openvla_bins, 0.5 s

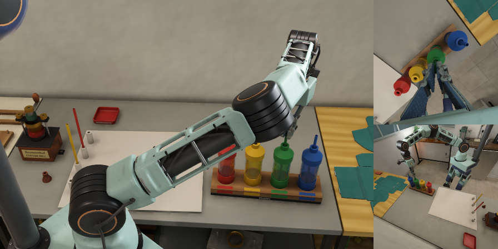R 292 18 1234, 2 78 63, 83 34 -44, 6. Base. Camera 1058, -3 -77 -64

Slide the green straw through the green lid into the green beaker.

128 138 136 128 128 128 7 128 128 128
